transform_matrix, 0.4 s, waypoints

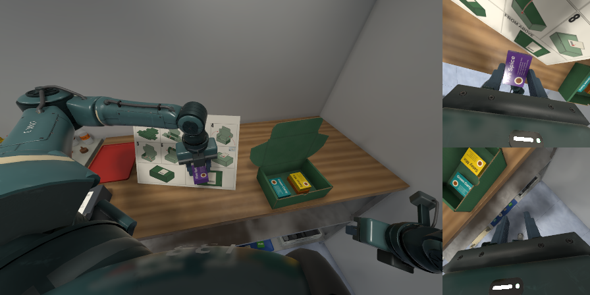R 385 -205 142, 44 5 -90, 10 -100 0, 32. L 354 255 162, 6 7 -100, 68 -74 -1, 47. Base. Head 28 42. Camera 103 39 554, 66 35 -67, 47 -88 0
right matrix: 0.891 0.100 0.443 0.385 0.088 -0.995 0.048 -0.205 0.445 -0.004 -0.895 0.142; gripper: 0.032
left matrix: 0.735 0.676 0.058 0.354 0.672 -0.737 0.069 0.255 0.089 -0.011 -0.996 0.162; gripper: 0.047
base: 0.000 0.000 0.000
head: 0.488 0.735

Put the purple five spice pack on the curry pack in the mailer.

right matrix: 0.891 0.100 0.443 0.385 0.087 -0.995 0.049 -0.205 0.446 -0.005 -0.895 0.143
left matrix: 0.741 0.667 0.079 0.414 0.662 -0.745 0.080 0.122 0.112 -0.006 -0.994 0.143; gripper: 0.045
head: 0.487 0.735
